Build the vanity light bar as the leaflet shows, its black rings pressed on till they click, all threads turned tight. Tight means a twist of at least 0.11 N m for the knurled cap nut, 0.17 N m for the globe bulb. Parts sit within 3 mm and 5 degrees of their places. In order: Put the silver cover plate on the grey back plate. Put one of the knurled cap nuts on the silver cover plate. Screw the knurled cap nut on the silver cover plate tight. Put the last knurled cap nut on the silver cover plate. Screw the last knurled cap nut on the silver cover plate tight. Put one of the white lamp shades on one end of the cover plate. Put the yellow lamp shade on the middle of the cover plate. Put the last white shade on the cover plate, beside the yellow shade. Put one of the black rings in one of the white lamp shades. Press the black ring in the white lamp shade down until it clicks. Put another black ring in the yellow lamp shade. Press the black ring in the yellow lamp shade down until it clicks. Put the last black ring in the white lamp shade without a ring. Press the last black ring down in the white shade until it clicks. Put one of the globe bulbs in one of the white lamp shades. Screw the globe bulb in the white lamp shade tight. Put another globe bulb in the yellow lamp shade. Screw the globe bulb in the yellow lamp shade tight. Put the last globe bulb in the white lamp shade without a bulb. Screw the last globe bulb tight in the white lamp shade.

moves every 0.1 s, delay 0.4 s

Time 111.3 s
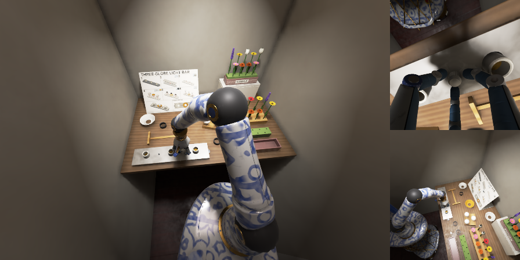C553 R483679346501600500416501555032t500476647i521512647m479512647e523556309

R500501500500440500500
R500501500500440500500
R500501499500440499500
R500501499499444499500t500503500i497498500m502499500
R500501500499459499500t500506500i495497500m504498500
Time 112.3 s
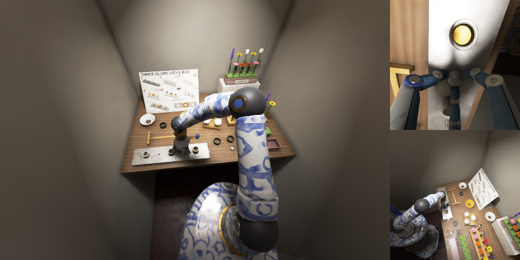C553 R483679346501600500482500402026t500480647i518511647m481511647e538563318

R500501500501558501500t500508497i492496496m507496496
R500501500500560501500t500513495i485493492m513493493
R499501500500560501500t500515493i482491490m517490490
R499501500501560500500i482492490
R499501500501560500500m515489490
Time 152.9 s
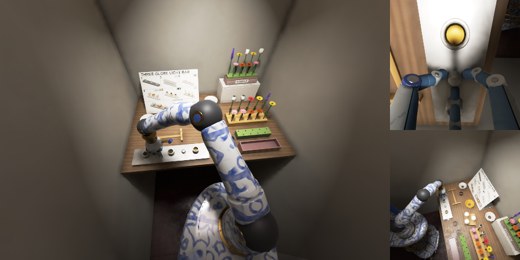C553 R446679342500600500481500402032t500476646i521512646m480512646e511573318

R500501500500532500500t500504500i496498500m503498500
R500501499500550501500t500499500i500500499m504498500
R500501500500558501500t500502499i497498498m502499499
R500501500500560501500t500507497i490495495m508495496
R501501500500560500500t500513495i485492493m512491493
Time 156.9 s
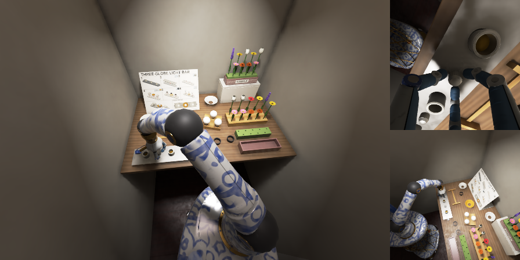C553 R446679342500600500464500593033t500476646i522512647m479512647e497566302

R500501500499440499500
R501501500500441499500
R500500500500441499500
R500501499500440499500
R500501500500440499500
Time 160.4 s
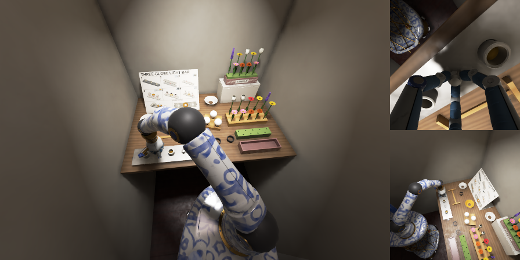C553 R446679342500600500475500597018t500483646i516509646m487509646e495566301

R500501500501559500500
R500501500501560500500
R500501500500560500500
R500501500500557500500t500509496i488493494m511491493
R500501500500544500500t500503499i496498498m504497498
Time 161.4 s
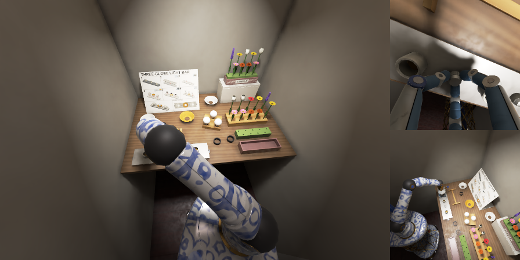C552 R446680342500600500600500490020t500482647i516509646m485509647e484568289

R501501500500441499500i504502500
R501501500500440499500
R500501500500440500500m498500500
R500501500499440500500
R500500500499440500500
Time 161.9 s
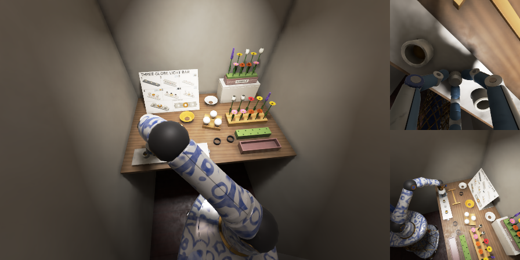C553 R446680342500600500586500551030t500477647i520512646m481512647e488567292

R500500500500440499500
R500501500500441500500
R500501500500441500500
R501501501500440499500
R501501500500440499500
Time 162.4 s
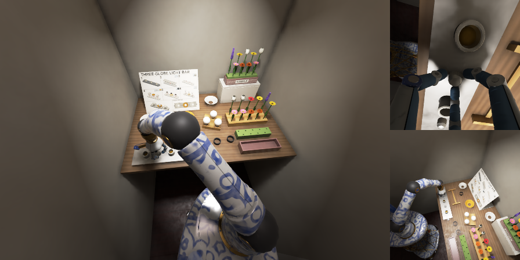C553 R446679342500600500495500600033t500476647i521512647m479512647e494566299

R500501500499440499500
R500501500499440499500
R500501500500441499500
R500501500500441500500
R500500500499440500500
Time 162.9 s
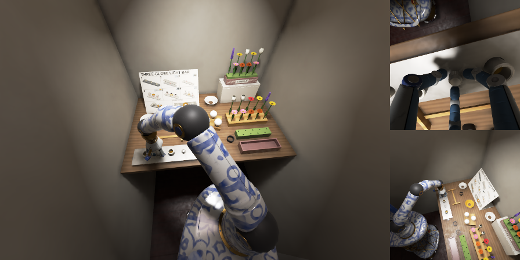C553 R446679342500600500410500544033t500476647i521512647m479512647e500567306

R501501500499440499500
R500501500500440499500
R500501500500440500500
R500501500500441500500
R501501500500444500500t500503500i498499500m503498500
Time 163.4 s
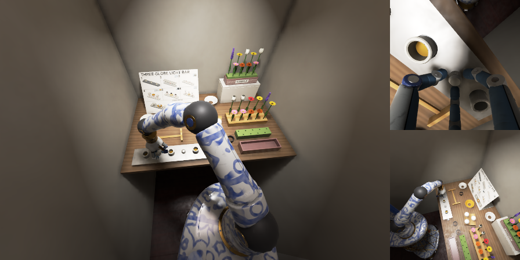C553 R446679342500600499419500442033t500476647i521512647m479512647e507570313

R500501499500458499500t500505500i496498500m505497500
R500501499500476500500t500505500
R500501500500495500500t500505500i496497500m505497500
R500501500500511500500t500505500i496497500m505497500
R500501500500532500500t500501500i496497500m501500499
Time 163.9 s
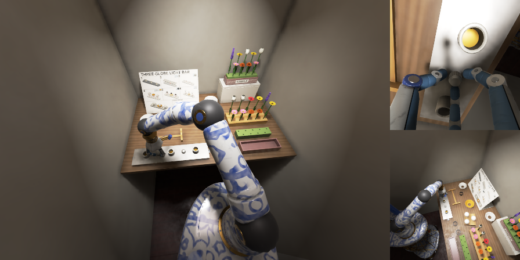C553 R446679342500600500503500400028t500478647i520512647m481511647e512574319

R501501500500550501500t500501500i499500500m502499499
R501501500500558501500t500506497i493497496m508494495
R500501500500560500500t500511495i487494493m515490492
R500501500500560500500t500514493i483492491m519487489
R500501500500560501500
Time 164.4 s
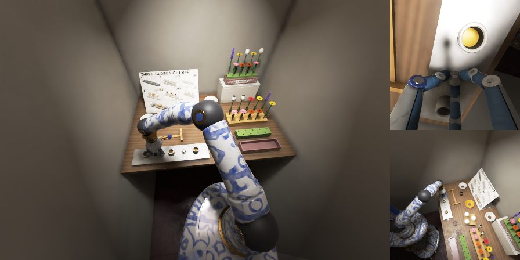C553 R446679342500600500470500405022t500481647i517509647m484510647e510572317

R500501500500560501500m517488490
R500500500500560500500
R500500500500560500500
R500501501501560500500
R500501500501560500500
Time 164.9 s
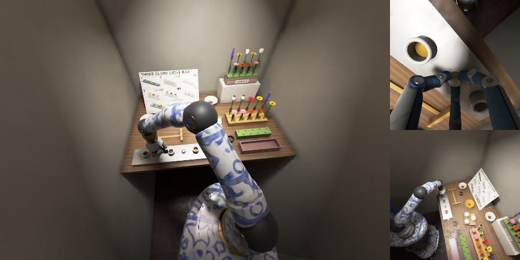C553 R446679342500600500404499471018t500484646i516508646m485509647e505569312

R501501501500560500500i483494492m517488490
R501501501500560501500
R501501500500560501500
R501501500501560500500
R501501500500560500500
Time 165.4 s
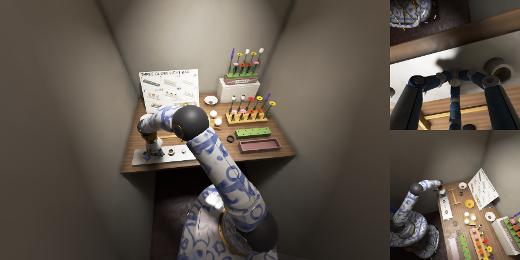C552 R446679342500600500429500570018t500484646i515507646m485509647e499567305

R501501500500560500500
R501501500500559500500i483495491m516487490
R501501500501559500500
R501501500501560500500
R501501500500560500500
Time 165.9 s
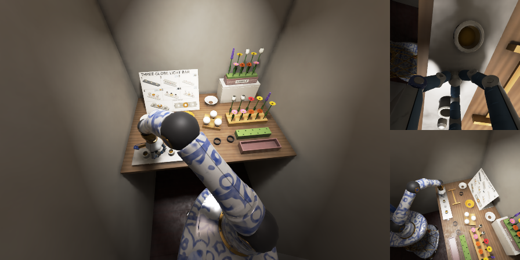C552 R446679342500600499528501596018t500483646i516508646m485509647e493566298

R501501499500557501500t500510496i487496494m513491493
R501501499500544500500t500503499i496499499m505497498
R501501499500528500500t500499500i501500500m500501500
R500501499500513500500t500499500i501501500m499501500
Rt500498500i501501500m498500500
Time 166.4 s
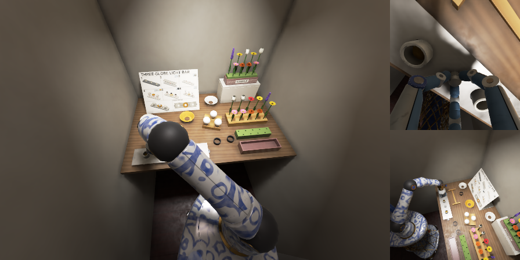C553 R446680342500600500599500512018t500483646i515508646m484508647e485568290

Rt500498499i501502499m498500499
Rt500495499i504503499m495502499
Ri505504500
Rt500497500i504503500
Ri501501501
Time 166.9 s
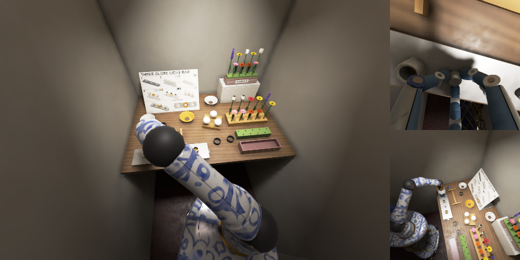C553 R446680342500600500599500486023t500480647i518509646m483510647e484568288

R500501501501494500500
R500500501501485499500
R501500501500469499500
R501500500500452499500
R501501500500443500500
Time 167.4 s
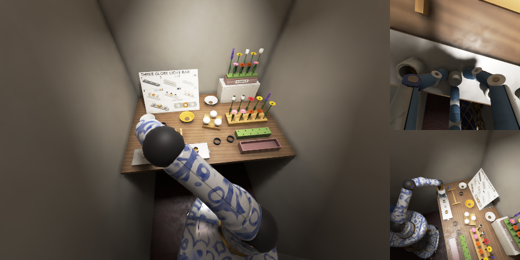C553 R446680342500600500599500489033t500476646i522512646m479512646e484568288

R500501500499440499500
R500501500499440499500
R500501500500440499500
R501501500500441500500
R500501500499441499500
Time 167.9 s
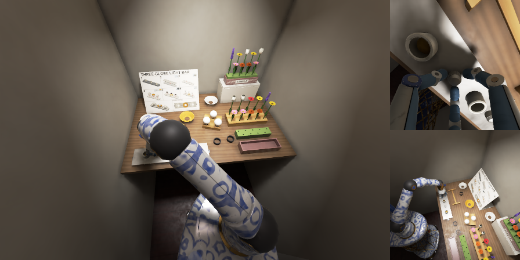C552 R446679342500600501582499557032t500476646i521512647m478512646e487567292

R500501500499440499500
R500501500499440499500
R501500500499440499500
R501501500500440499500
R500501500500440500500
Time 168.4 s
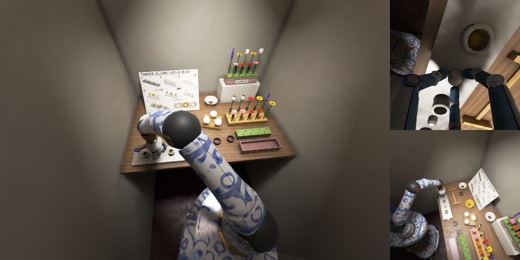C553 R446679342501600500490500599032t500476646i521512647m478512646e493566299

R500501500499441499500
R500501500499441499500
R500501500499440499500
R500501500500440499500
R501501500500440499500
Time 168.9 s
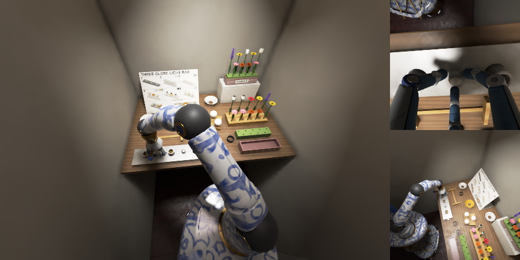C552 R446679342500600501404500528032t500476646i521512647m478512646e501567307

R500501499499440499500
R500501499499440499500
R500501500500440499500
R500501500500442500500i498499500m501500500
R500501500500455500500t500504500i495498500m504498500
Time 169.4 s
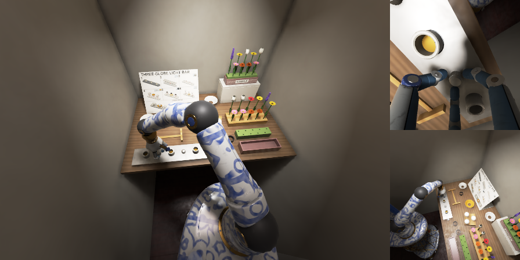C552 R446679342501600500430501429032t500476646i521512647m478512646e507570314

R501501500500473500500
R500501500500492499500i495498500m504498500e503503503
R500501500500507500500t500504500i495497500m504498500
R500501500500528500500m504498500
R500501499500547501500t500504501i500499500m499500500
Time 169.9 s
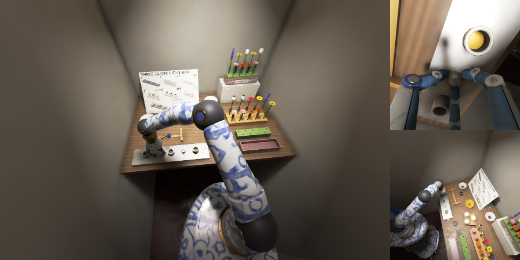C553 R446679342500600501508501400026t500479646i518510647m481511646e512574319

R500501500500557501500t500499500i498499499m501499499
R500501500500560501500t500504498i492497496m507496497
R500501500501560501500t500508496i485494493m513492494
R500501500501560501500t500512494i481491490m517490491
R500501501500560501500i481491490
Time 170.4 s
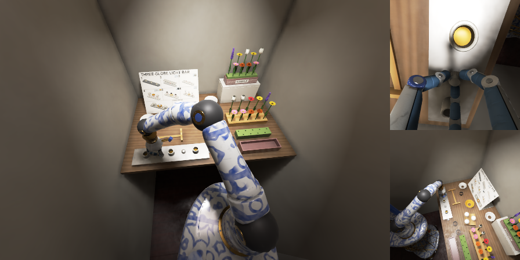C552 R446679342500600500464500407021t500482647i517508647m483510647e511573317

R500501501500560501500
R500500501500560501500
R500500501501560501500
R500501501501560500500
R500501501500560500500
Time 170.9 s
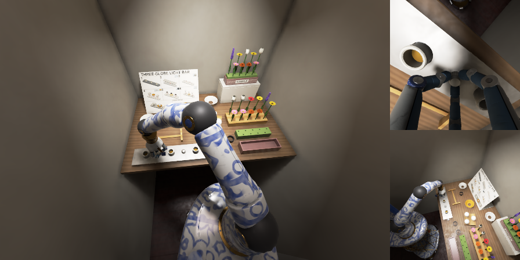C552 R446679342500600500400500498018t500484646i516506646m485509646e503568310

R501500501500560501500
R501500501501560501500
R501501501501560501500
R501501501501560501500
R501501501500560500500i481494491
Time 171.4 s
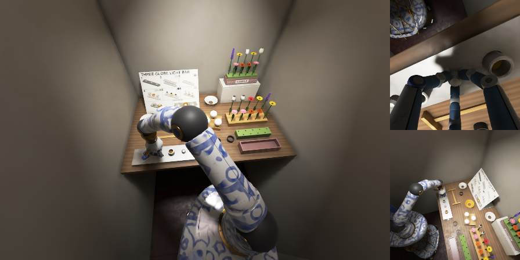C553 R446679342500600500451500587018t500483646i516506646m485509646e497566303

R501501501500560500500
R501501500500560501500
R501501500501560501500
R501501500500560500500
R501501500500558500500t500510496i484495492m514494493
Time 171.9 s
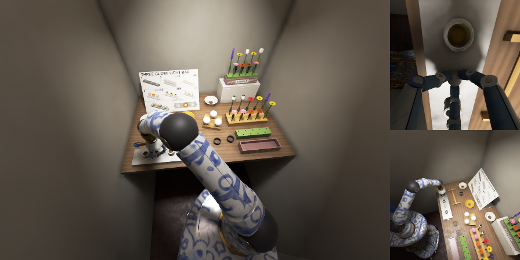C552 R446680342500600500544500590018t500483646i515506646m484508646e492566297

R501501500500546500500t500504498i493498497m506497497
R500500500501530500500t500499500i501500500m501500500
R500501500501510500500t500499500m499500500
R500501500500491500500t500498500i501501500m499501500
R500501500500470500500t500498500i502501500m498501500
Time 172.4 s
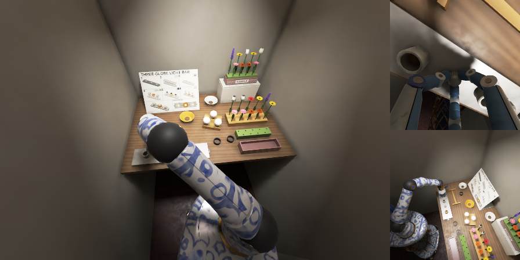C552 R446680342500600500600500500018t500483646i515506647m484508646e485568290

R501501500500452499500t500495500i504503500m497502500
R501501499500442499500i505504500m496503500
R500501500499440499500m498502500
R500501500499440499500i502503500
R500500500499440499500
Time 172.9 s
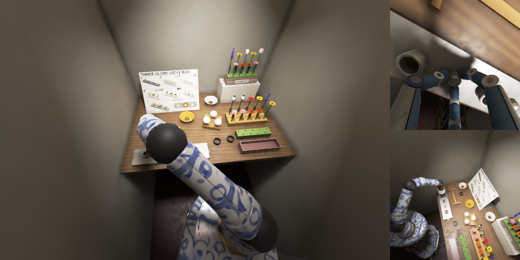C553 R446680342500600501596499527025t500479646i518508647m481510647e486567291

R500500500500440500500
R500501500500440500500
R501501500499440499500
R501501500499440499500
R500501500499441499500
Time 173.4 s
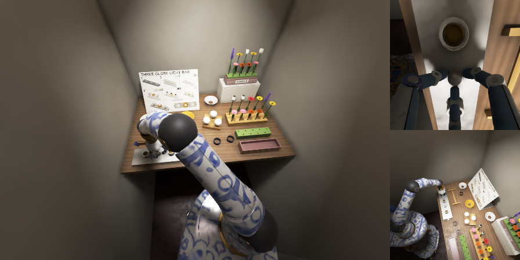C552 R446679342500600501521499598032t500476646i522512647m479512647e493566298

R500501500500441499500
R500501500500440499500
R501501500499440499500
R501502500499440499500
R500502500500441499500
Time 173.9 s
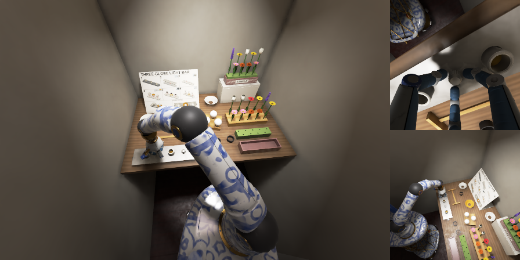C553 R446679342500600501424500565032t500476646i522512647m479512647e499567305

R500502499500441499500
R500502499499440499500
R500501500499440499500
R500501501500440499500
R500501500500440499500
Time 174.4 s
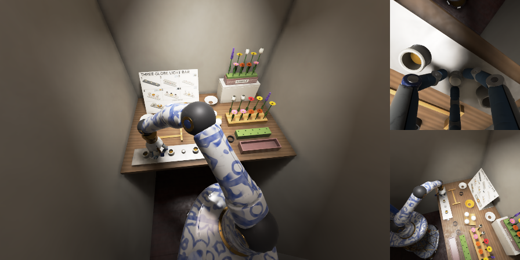C553 R446679342501600501406501465032t500476646i522512647m479512647e505569312

R500501500499441499500t500501501i497499500m502499500
R500501499499455500500t500504501i495497500m505498500
R500501500500473500500i495497500
R501501500500492500500t500506500i495497500m505498500
R500501500500506500500t500506500i494497500m505497500
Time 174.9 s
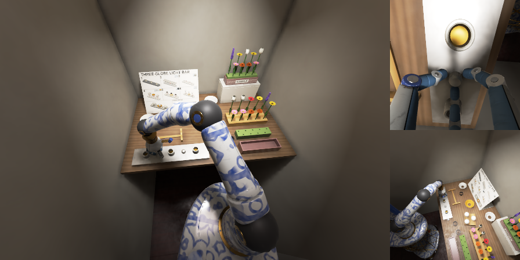C553 R446679342501600500487500401032t500476646i521512647m479512647e511574318

R500501500500509500500t500506500i494497500m500499500
Rt500503498i496498498m503497498
Rt500507496i490495494m509494495
Rt500510495i486493492m514491493
R500501500500502500500i487494493m513492494
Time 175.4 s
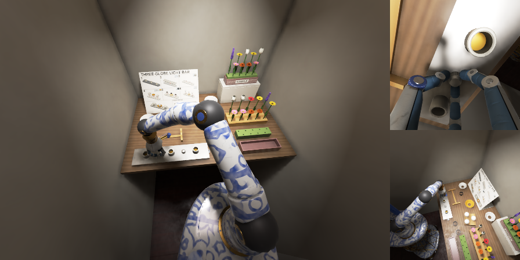C553 R446679342500600500503500400020t500482648i516508648m484510648e512574319

R500500499500517501500t500509496m512492494
R500500499500536502500
R500500499500548501500i486494492m512492493
R500500500500551501500t500511495i484493492m514491492
R500500500500551501500t500512494i483493491m516490491
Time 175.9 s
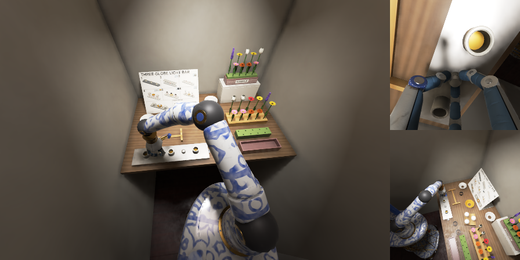C553 R446679342500600500493500400018t500483647i515508647m485510647e511574318

R500500500500551501500i482493490
R500500500500551500500t500512494m516489491
R500500500500550500500
R500500501500544501500
R500500501500536501500
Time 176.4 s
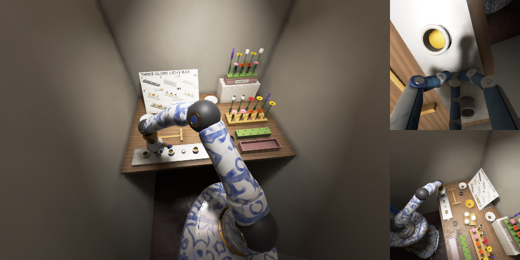C553 R446680342499600500418500443018t500484646i515507647m485510647e507570313

R500500501500531501500
R500500501500530500500
R500500501500529500500
R500500501501529500500
R500500501501529500500
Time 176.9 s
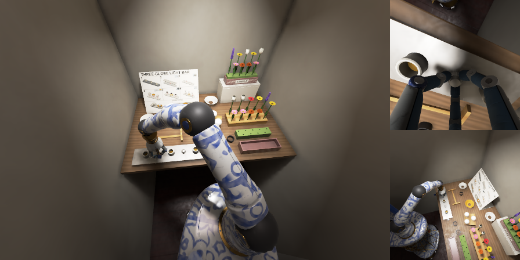C552 R446680342499600500401499513018t500484646i515507647m485509647e503568309

R500500501500529501500
R501500501500530501500
R501500501500530501500i481495490
R501500501500529500500
R501500501500529500500
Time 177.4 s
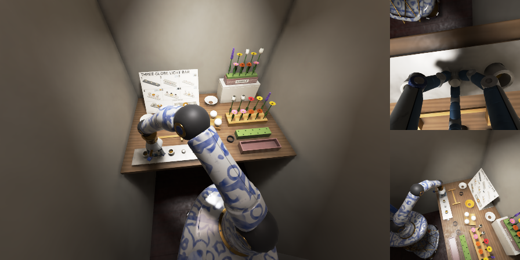C552 R446680342500600500421500561018t500483646i515507647m485509647e499567305

R501500501500529500500
R501500501501529500500
R501500501501529500500
R501500501500530500500
R501500501500530501500
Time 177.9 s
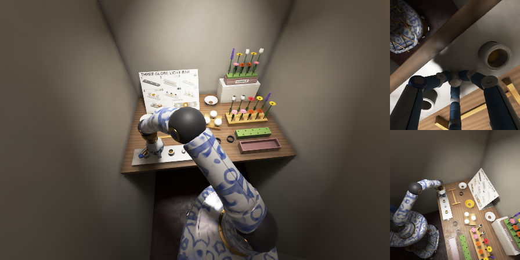C552 R446680342500600500458500591018t500483646i515508647m485509647e497566303

R501500501500530501500i480496490m515488490
R501500501500529500500
R501500501500529500500i479499490m513486490
R501500501500530500500
R501500500500530500500i478501490m512484491
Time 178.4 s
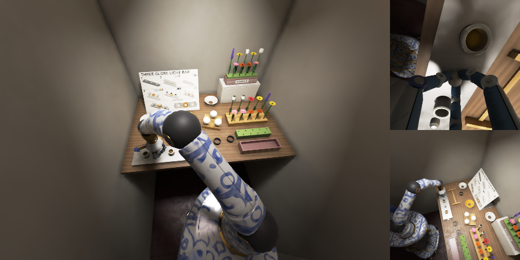C552 R446680342499600500516500599018t500483646i516505646m486511646e493566298

R501500500500524500500
R500501500500494500500i477503490m510481491
hold
Ri477504490m509479490
hold
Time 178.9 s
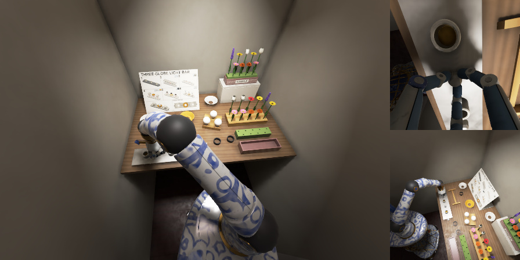C553 R446680342499600500560500580018t500483646i517504646m488513646e490567295

hold
R501500500t500509496i484501494m509487494
R501499500t500503499i495500499m502496499
Rt500499500i501500500m499500500
Rt500499500i501501500m499500500
Rt500498499i501502499m498500499
Rt500498499i501503499m498501499
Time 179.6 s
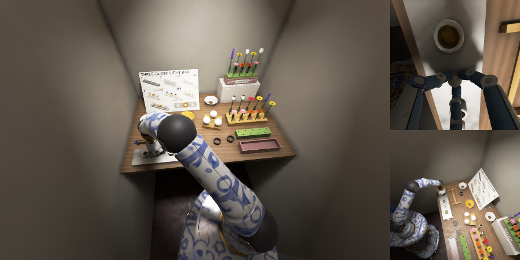C553 R446680342499600500549500587018t500484646i516505646m486512646e491567296

Rt500494500i505505500m494502500
Rt500494500i505506500m494501500
hold
Rt500498500i501503500
R500498500i500502500
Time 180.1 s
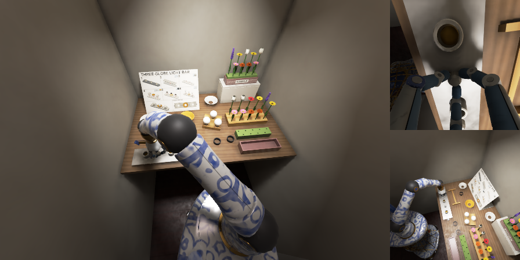C553 R446680342500600500550500587023t500480646i518506646m484513646e491566296

R500492500m499499500e500490500
R500486500e500484500
R500486500e500483500
R501492499e500490500
hold
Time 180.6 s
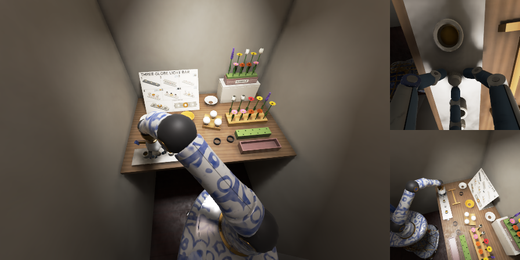C553 R446679342500600500550500587035t500474646i522512646m478514646e491565296

hold
R501496504t500498500i501501500m498501500
R503490508t500493500i506504500m494504500
R506487518500499500500t500487500i511506500m489506500
R508488526t500484500i515508500m486508500
